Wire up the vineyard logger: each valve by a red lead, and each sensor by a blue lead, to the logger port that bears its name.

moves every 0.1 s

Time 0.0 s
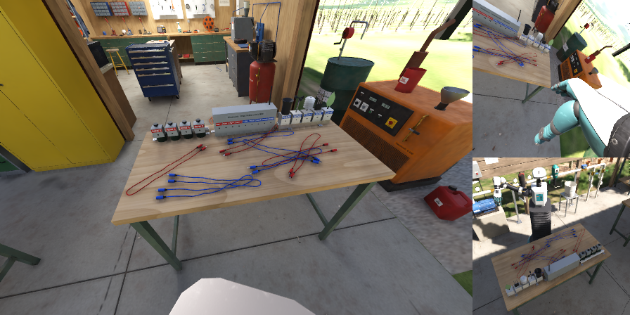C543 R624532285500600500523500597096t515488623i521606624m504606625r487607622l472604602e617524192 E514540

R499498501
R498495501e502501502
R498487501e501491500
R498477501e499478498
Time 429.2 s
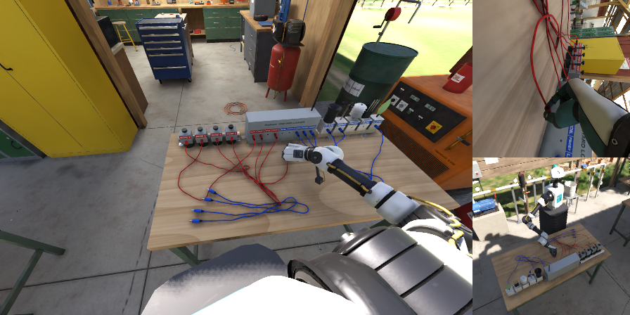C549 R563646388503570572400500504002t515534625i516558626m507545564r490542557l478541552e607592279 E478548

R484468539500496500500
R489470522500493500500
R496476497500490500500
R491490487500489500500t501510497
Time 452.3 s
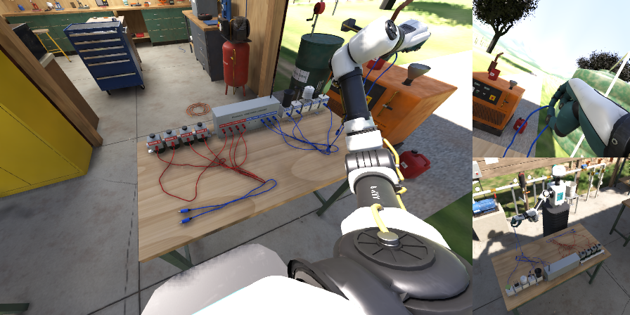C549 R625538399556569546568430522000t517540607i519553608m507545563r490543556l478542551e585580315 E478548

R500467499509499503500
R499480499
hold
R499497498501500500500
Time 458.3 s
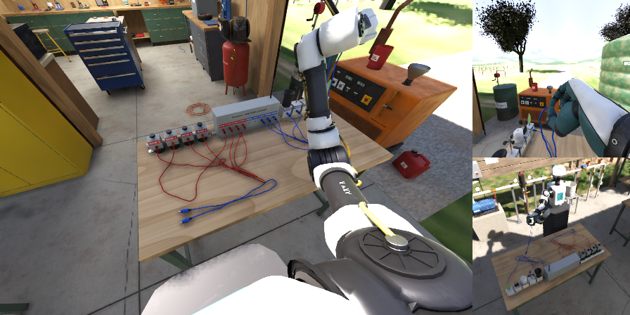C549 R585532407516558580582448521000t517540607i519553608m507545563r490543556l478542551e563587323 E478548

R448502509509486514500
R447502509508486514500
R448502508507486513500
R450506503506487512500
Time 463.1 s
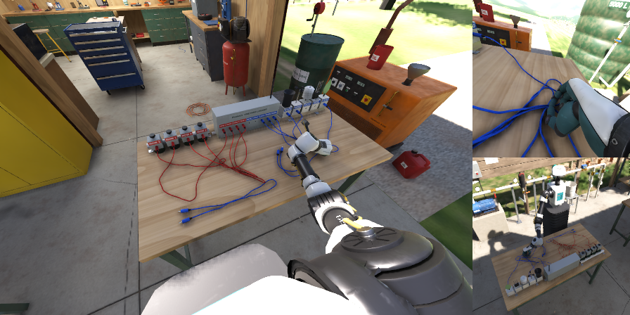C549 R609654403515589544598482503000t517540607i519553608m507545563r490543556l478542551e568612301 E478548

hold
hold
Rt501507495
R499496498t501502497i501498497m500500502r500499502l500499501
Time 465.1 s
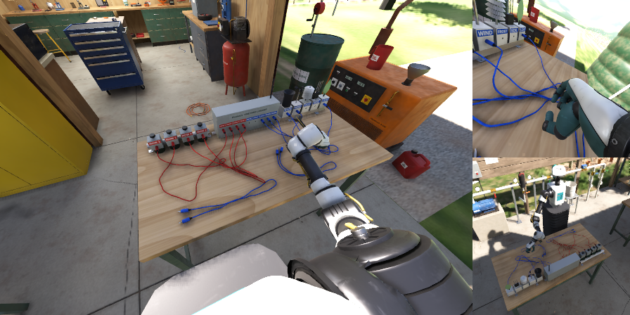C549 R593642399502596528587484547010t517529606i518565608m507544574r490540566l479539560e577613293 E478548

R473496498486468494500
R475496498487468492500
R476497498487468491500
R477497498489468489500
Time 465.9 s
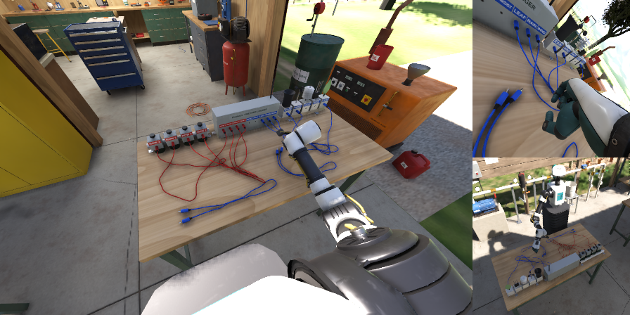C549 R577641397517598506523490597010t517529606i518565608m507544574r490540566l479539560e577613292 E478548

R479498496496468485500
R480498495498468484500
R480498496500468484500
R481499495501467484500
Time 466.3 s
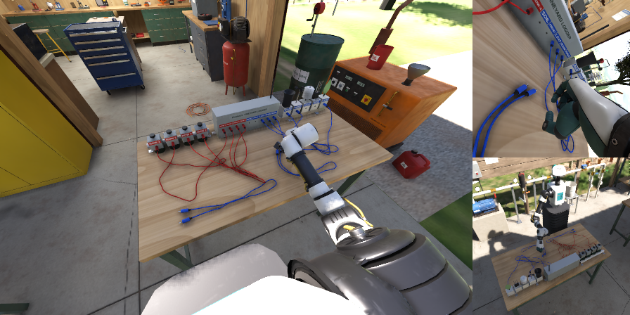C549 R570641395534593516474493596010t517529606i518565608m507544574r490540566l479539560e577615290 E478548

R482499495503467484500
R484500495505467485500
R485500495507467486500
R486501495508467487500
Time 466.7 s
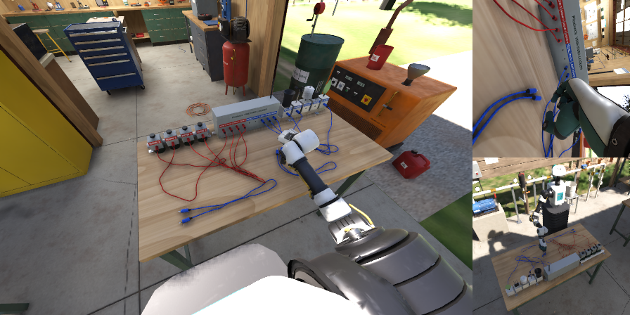C549 R564641395540583539435496576010t517529606i518565608m507544574r490540566l479539560e581615285 E478548

R487502495509467487500
R489504497510469489500
R491506498511471491500
R494509501510477494500
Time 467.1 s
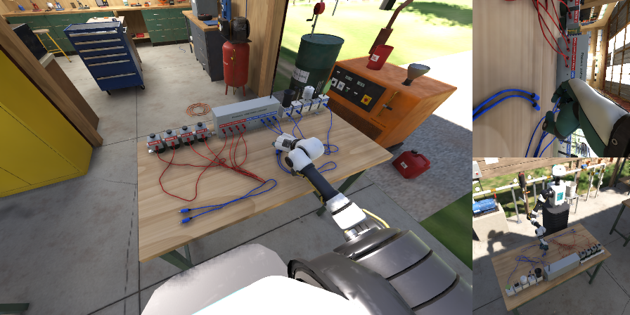C549 R559643395530571564410499544010t517529606i518565608m507544574r490540566l479539560e588613280 E478548

R497512504507484496500
R498511505504491498500
hold
hold
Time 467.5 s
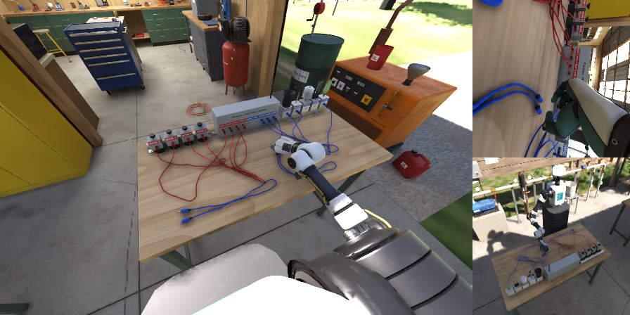C549 R559646397524567570406499533010t517529606i518565608m507544574r490540566l479539560e589612279 E478548

hold
hold
R500505505
R502512511
R503517515
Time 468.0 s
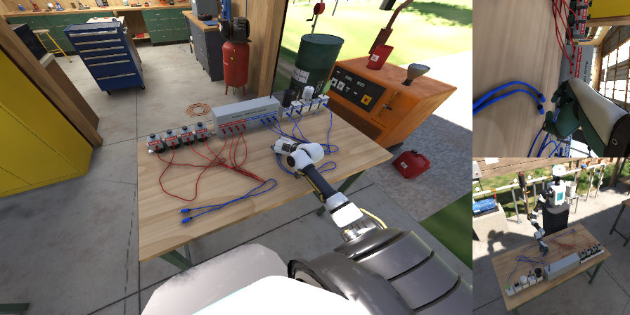C549 R559649400524567570406499534010t517529606i518565608m507544574r490540566l479539560e587613281 E478548

R504516514500501499500
R502512510
R500507506
R497504503
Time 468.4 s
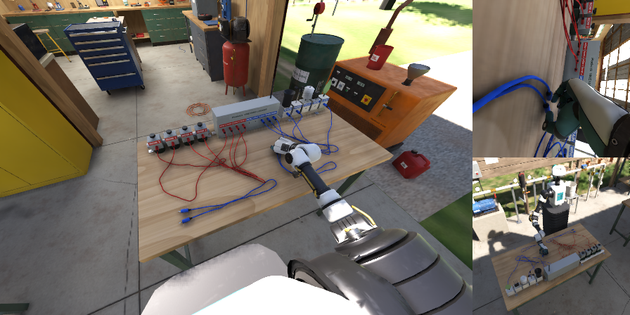C549 R560654404525567570406500534010t517529606i518565607m507544574r490540566l479539560e582615284 E478548

R495505502
R494506501499500500500
R493507501i500500501
hold
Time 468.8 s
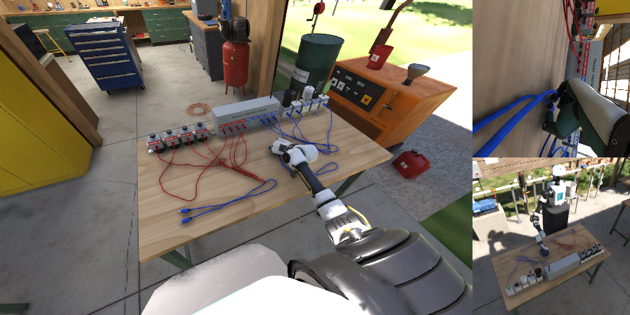C549 R558656404525567570406500534010t517529606i518565608m507544574r490540566l479539560e579616285 E478548

hold
hold
Rt500505500
hold
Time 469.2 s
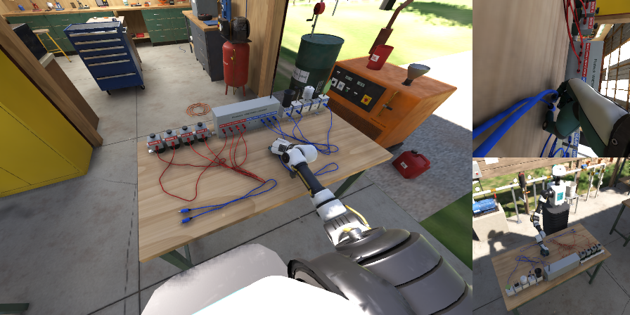C549 R558656404525567570406500534008t517531606i517565608m507544574r490540566l479539560e578617285 E478548

hold
hold
Rt500501500
Rt500501500
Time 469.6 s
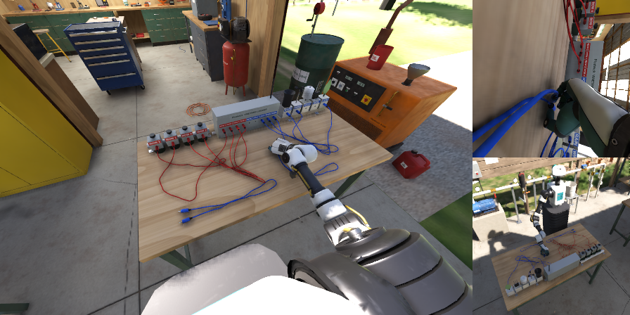C549 R558656404525567570406500534005t517534606i517565608m507544574r490540566l479539560e578617285 E478548

Rt501498499i501497498
Rt501504497i501492496m500500498r500500498l500500498
Rt501510494i502487493m500500497r500500497l500500497
R499499499t501511494i502488494m500500497l501500497
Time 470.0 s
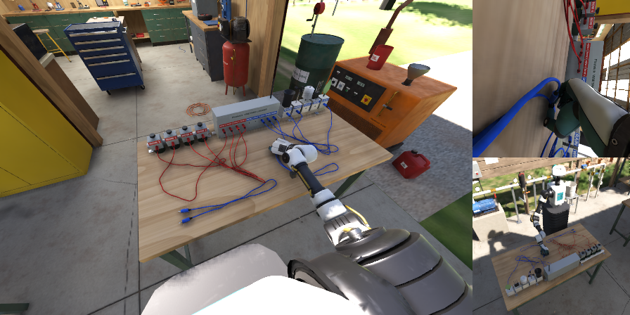C549 R558656404525567570406500534002t518535605i518561606m507544572r490540564l479539558e578617285 E478548

Rt501506497i501494498m500500497r500500497l501501497
Rt501504498i501496499m500500497r500500497
Rt501505498i501495498m500500497l500500498
R499498499t501507497i501493497m500500497r500500497l500500498
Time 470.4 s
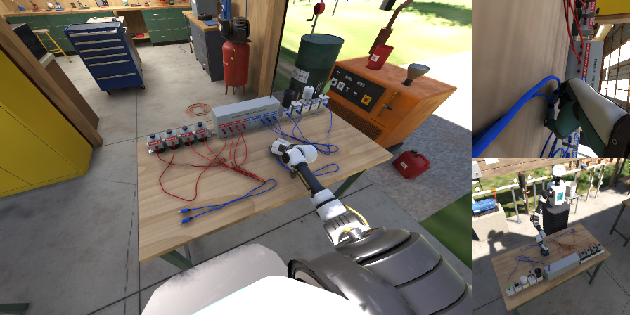C549 R558656404525567570406500534002t518535605i518561606m507544568r491540561l479540555e578617285 E478548

R500497499t501508496i501492496m500500497l500500498
R500493499t501510495i502490495m500500497r499501497l500501498
R499488500t500506497i501494497m500500497l500501498
R499483500t500503498i501497498m500500497r500501498
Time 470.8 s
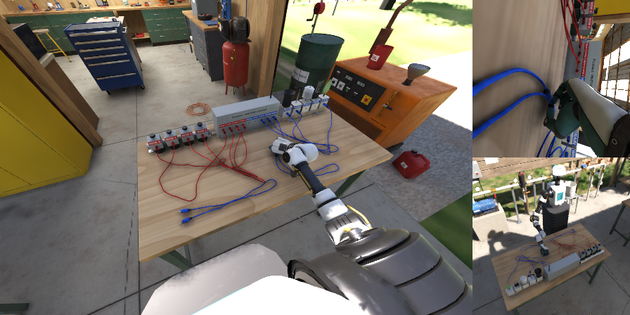C549 R558654404525567570406500534002t518535605i518561606m507544564r490541557l479541552e579616285 E478548

R499481499m500501498r500501498l500501499
R499486499t500506498i501494498r500501499l500501499
Rr499501499
Rr500502499
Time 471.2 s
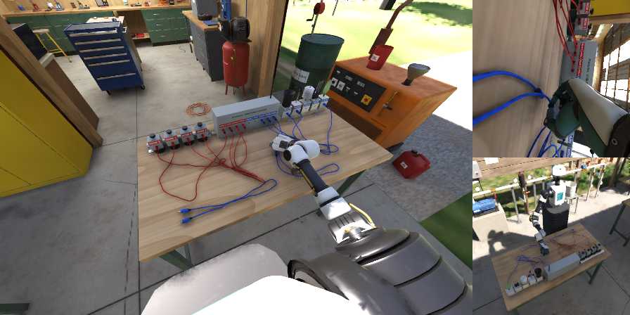C549 R558650404525567570406500534002t518536605i518560607m507545563r490542556l478542551e581615285 E478548

Ri501493497
R499498499r500501500
R500493498
R501485496
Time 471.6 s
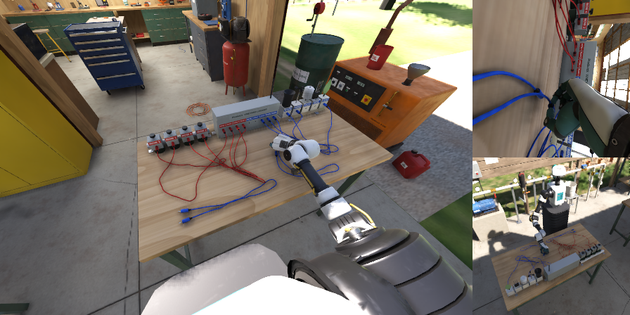C549 R558649404525567570406500534002t518535606i518560607m507545563r490543556l478542551e581615285 E478548

R503477492
R505474486
R505478486
R503487491
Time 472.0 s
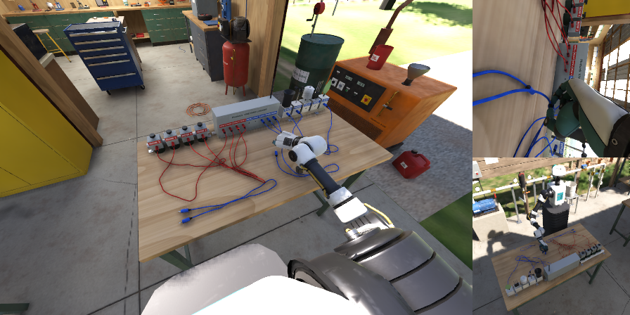C549 R560641400525567570406500534002t518535606i518560607m507545563r490543556l478542551e589611283 E478548

hold
hold
hold
R499499499
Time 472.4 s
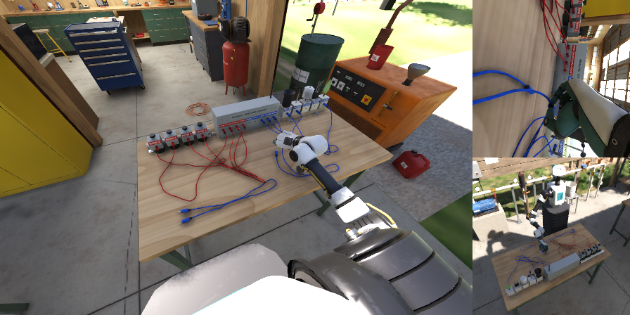C549 R560641400525567570406500534002t518535606i518560607m507545563r490543556l478542551e590610282 E478548

hold
B500498501
B500494502
B499489503
B499485504
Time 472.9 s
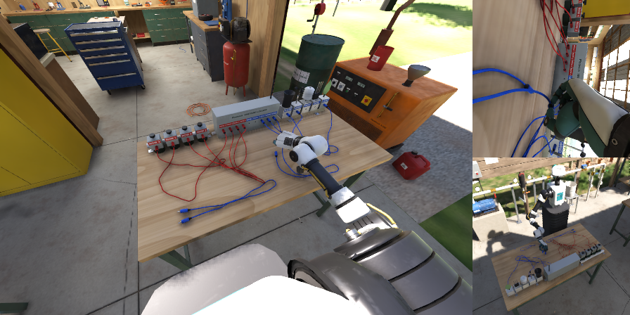C549 R561641400525567570406500534002t518535606i518560607m507545563r490543556l478542551e591610283 E478548

B499480506
B499476508
B498472509
B498469510
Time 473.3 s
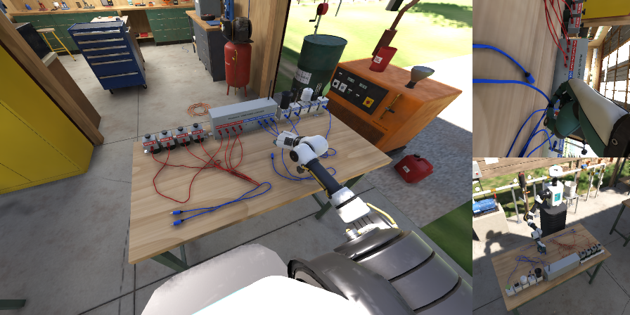C549 R561641400525567570406500534002t518535606i518560607m507545563r490543556l478542551e591610282 E478548

B498465511
B498461512
B498458512
B498455514
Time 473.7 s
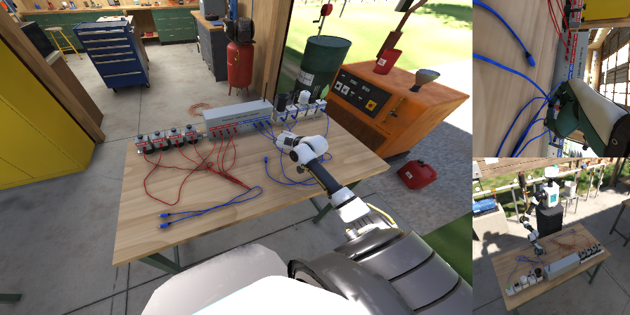C549 R561641400525567570406500534002t518535606i518560607m507545563r490543556l478542551e591610283 E478548

B498453515
B498452515
B498450515
B498449516
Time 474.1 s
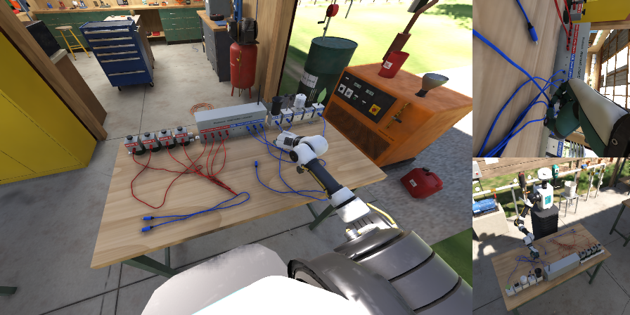C549 R560641400525567570406500534002t518535606i518560607m507545563r490543556l478542551e590610283 E478548

B498447516
B498447516
B498447517
B498448517
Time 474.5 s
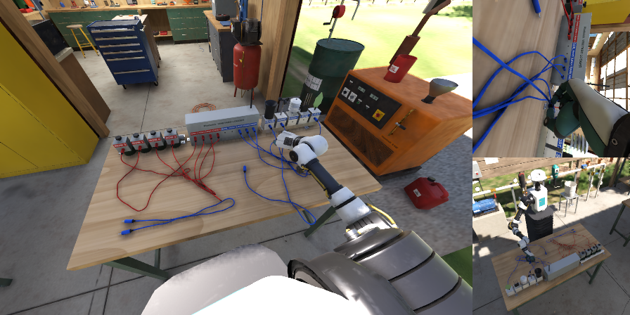C549 R560641400525567570406500534002t518535606i518560607m507545563r490543556l478542551e590610282 E478548

B497448516
B497449515
R499498499 B498451515
B498453515
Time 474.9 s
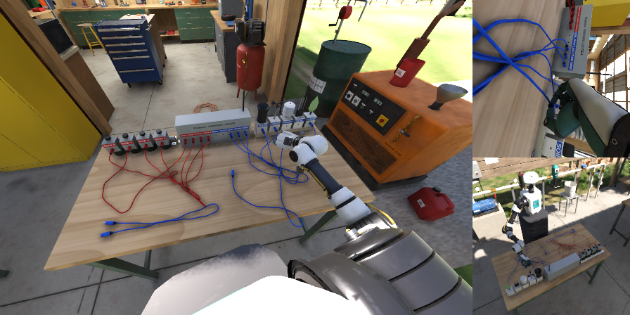C549 R560641400525567570406500534002t518535606i518560607m507545563r490543556l478542551e590610283 E478548

B498454514
B498457513
B498461512
B498464512
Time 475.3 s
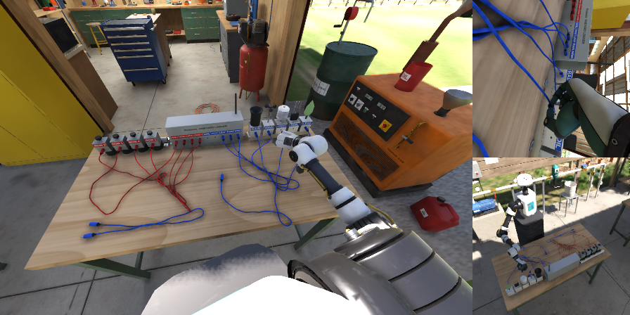C549 R560641400525567570406500534002t518535606i518560607m507545563r490543556l478542551e589610282 E478548

B499467511
B499471509
B499475508
B499478507
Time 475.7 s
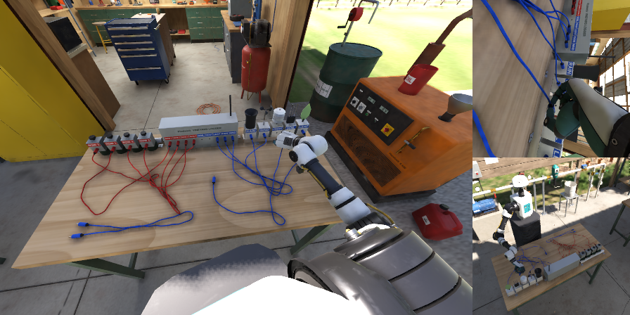C549 R560641400525567570406500534002t518535606i518560607m507545563r490543556l478542551e590610282 E478548

Rt500506498i501492496 B499483505
B499487503
B499492502
hold
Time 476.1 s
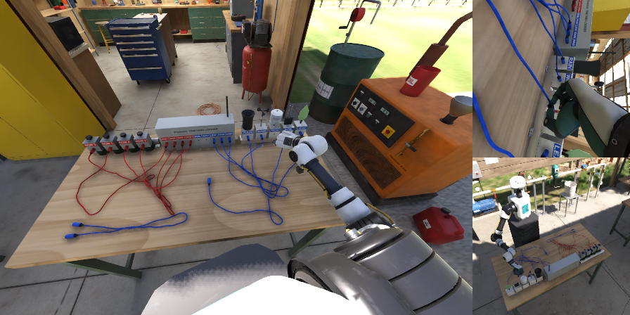C549 R560641400525567570406500534002t518535606i518560607m507545563r490543556l478542551e589610282 E478548

hold
hold
hold
hold
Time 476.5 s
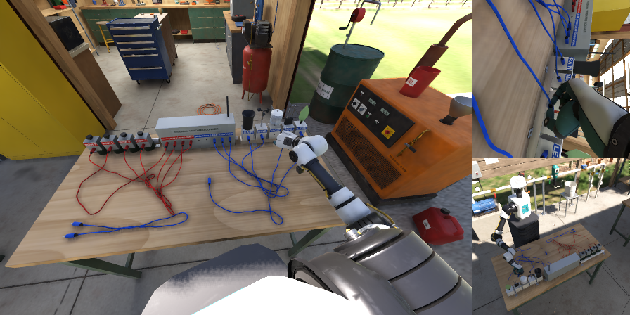C549 R560641400525567570406500534002t518535606i518559607m507545563r490543556l478542551e590610282 E478548

hold
hold
hold
hold
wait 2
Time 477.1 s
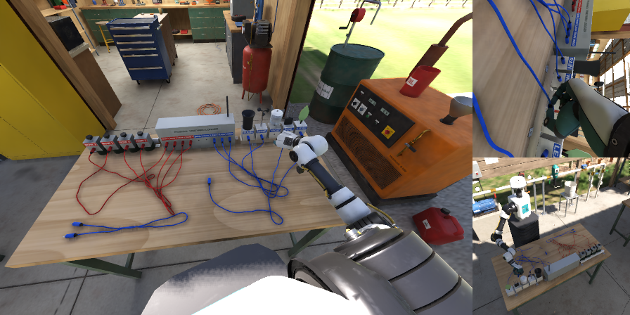C549 R560641400525567570406500534002t518535606i518559607m507545563r490543556l478542551e590610282 E478548

hold
R495497503500496500500
R493496503501491500500
R501495492502485499500
R511496476502482499500
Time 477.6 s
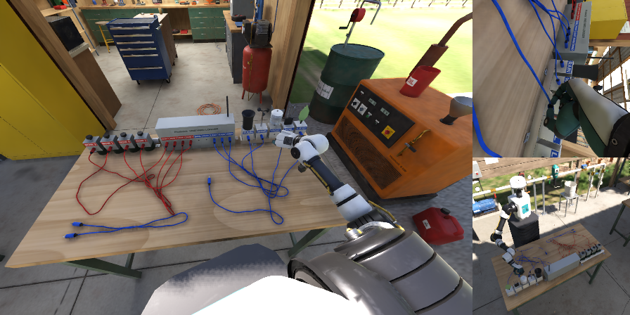C549 R559640400518566573403500525002t518535606i518559607m507545563r490543556l478542551e593607283 E478548

R516497469501481499500t501508496
R512498474501482500500t501510495i502490494
R500500493501483500500t501512494i502489493
R487503512501484500500t502514492i503487492
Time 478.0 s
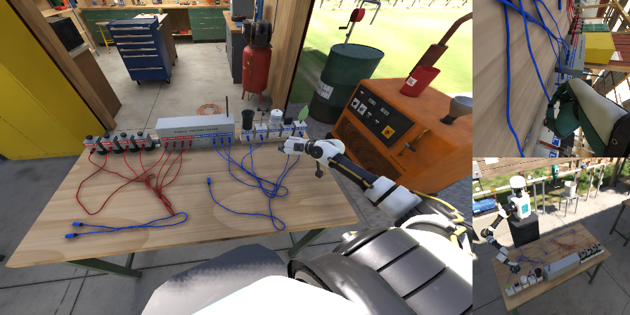C549 R563640392501565576400501501002t518535606i518559607m507545563r490543556l478542551e607589282 E478548

R477504531501486501500t502515491i503486491
R474505541501490500500t501512494i502489493
R477504540500495500500t500508496i499491495m500501499r500500499
R483503532t501510495i501490494
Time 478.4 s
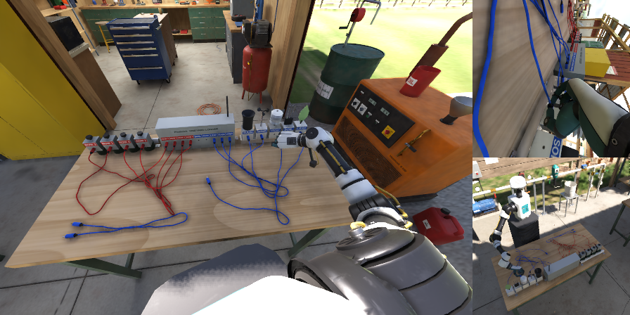C549 R554642405490564576401500487002t518535606i519560607m507545563r490543556l478542551e589603294 E478548

R491500518t501512494i502488493
Rt501508496i501492495
Rt500506497i500493496
hold
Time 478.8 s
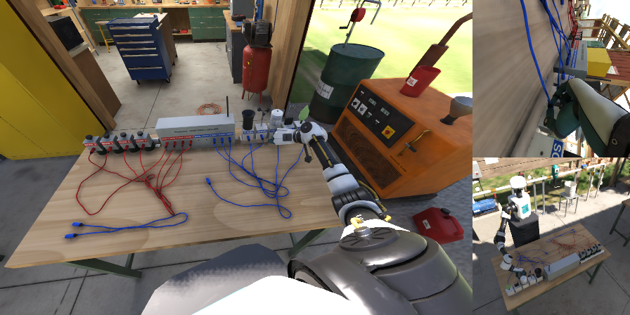C549 R552643410490564576401500487002t518535606i518560607m507546562r490543555l478542551e583604299 E478548

Rm500500501
hold
R500497500
R501496501
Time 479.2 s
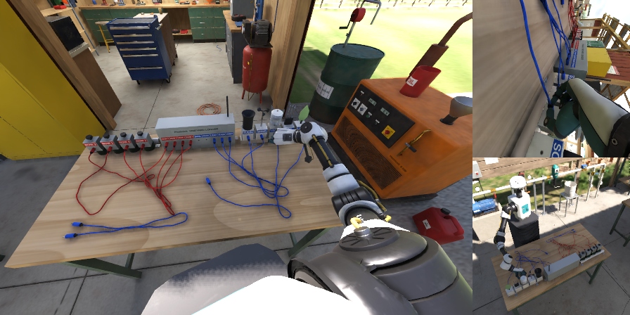C549 R552643410490564576401500487002t518535606i518559607m507546563r490543555l478542551e583604299 E478548

R502496501
hold
hold
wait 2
R499498500499501500500
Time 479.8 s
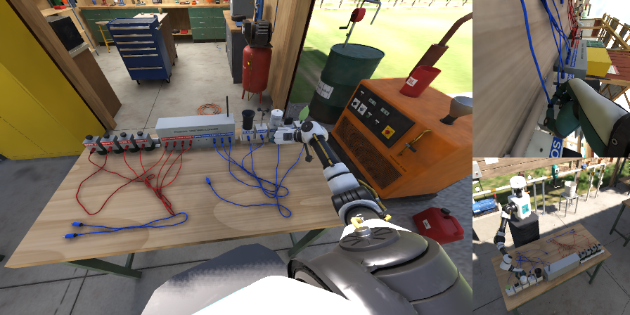C549 R553642410490564576401500487002t518535606i518559607m507546563r490543555l478542551e583604299 E478548

R498498502
R498498503
R498498504
R499498503
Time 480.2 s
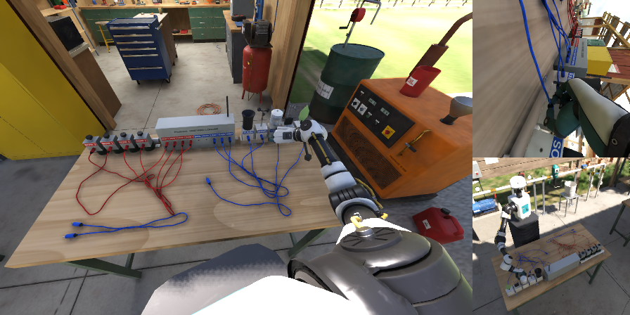C549 R552642412491565576401500488002t518535606i518559607m507546563r490543555l478542551e581604301 E478548

R499497502
hold
R500498500t501509496i502492496
Rt501511495i502490495
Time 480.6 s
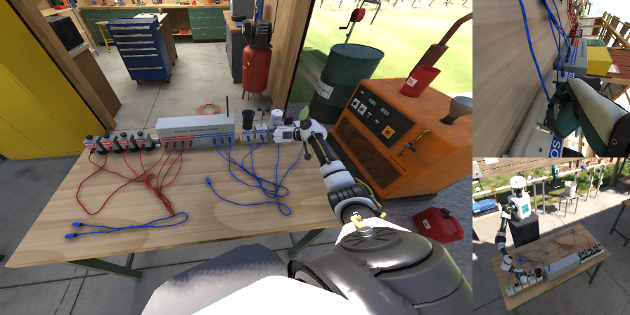C549 R552642412491565576401500488002t518535606i519559607m507546563r490543555l478542551e581604302 E478548

Rt501512494i502489494
Rt501513493i502488493
Rt502515492i503487492
Rt502517490i503484490
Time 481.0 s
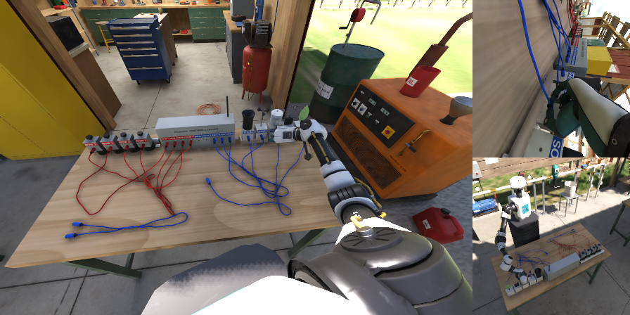C549 R553642413491565576401500488001t518536606i524559607m507546563r490543555l478542551e581604302 E478548

R499498502t502518489i501483489
R498497504i497483488
R498496506t503521486i501481486
R498497508t503523484i503479485
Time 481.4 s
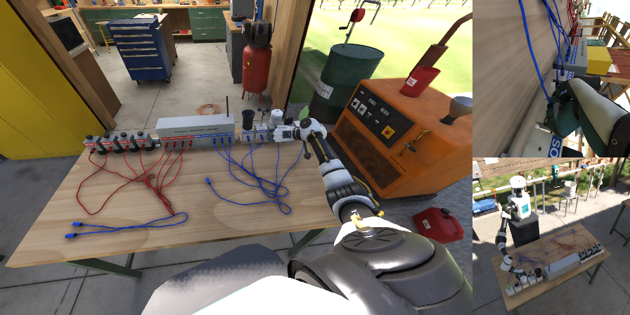C549 R552642414491565576401500488002t518536606i519559607m507546563r490543555l478542551e579603303 E478548

R499498508
R499498509
R499498511i504479486
R499499512
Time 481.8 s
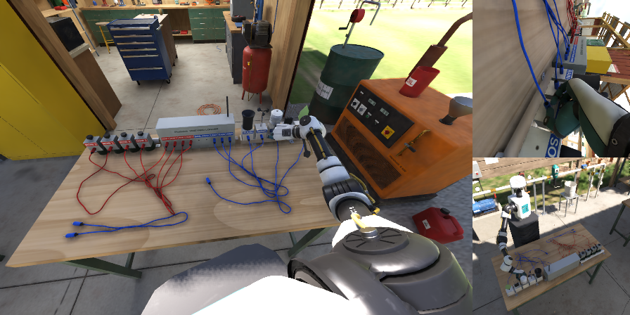C549 R552641417491564576401500488000t519541603i520552602m507546563r490543555l478542551e577603306 E478548

Rt503523484i504481489
Rt502516490i503486493
Rt499495504i499503505m500498505r500498505l501498504
Rt498499504i499500505m499498512r500497511l501497509
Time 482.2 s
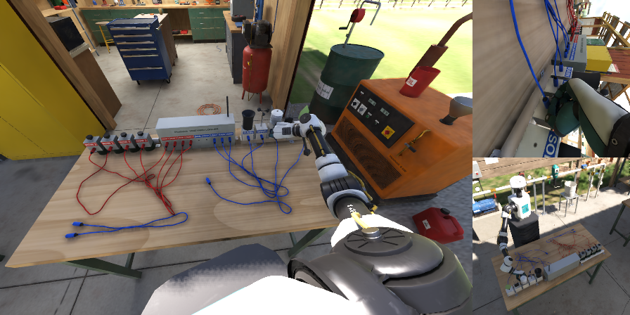C549 R552640418491564576401500488000t519541604i520552604m507544565r490542558l479540553e576602308 E478548

Rt499500503
Rt500490502i498514504
R499505499t500490501i498516503
R499503496i497518503
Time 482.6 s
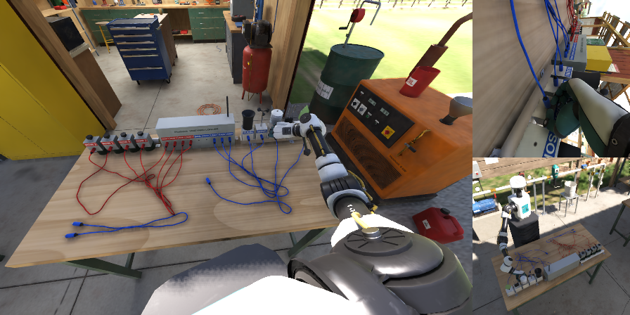C549 R552641418491565576401500488007t518532607i518563607m506544575r490540566l479539560e576601308 E478548

R499497490t500497500i498514504
R500486486t500499499i500501500
R502479479i501495499
R501479479i501494499
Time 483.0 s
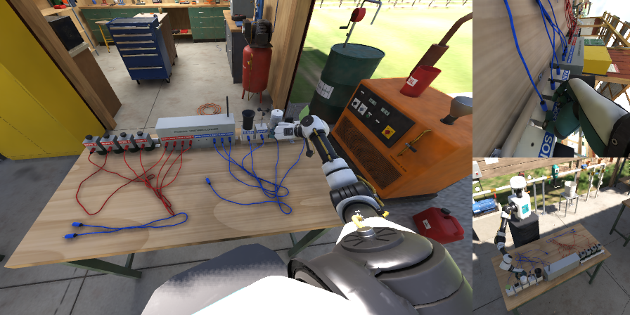C549 R553638413491565576401500488011t518530606i517568608m506544575r490540566l479539560e582602302 E478548

R500486486i500496500
hold
hold
hold
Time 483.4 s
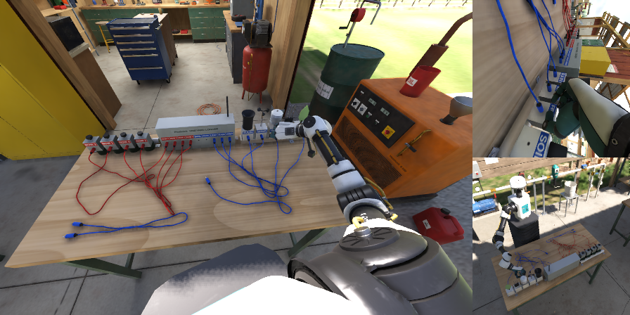C549 R553635410491565576401500488009t518530606i518565608m506544575r490540566l479539560e586602299 E478548

hold
Rt500498503i499502504
Rt501489512i498513513
Rt502473518i497529517
Rt499468514i498532511
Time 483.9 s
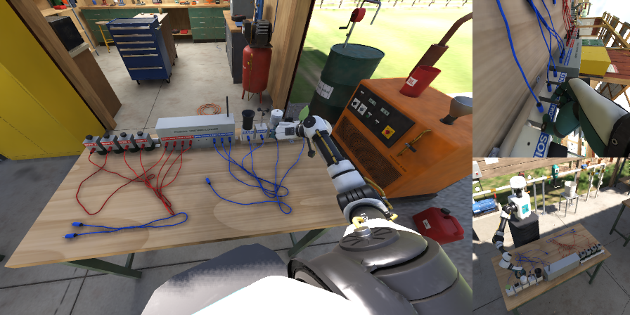C549 R553635410491565576401500488028t519519618i515580622m506544575r490540566l479539560e586602299 E478548

Rt497470505i500525502
Ri501513498
Rt498491498
hold
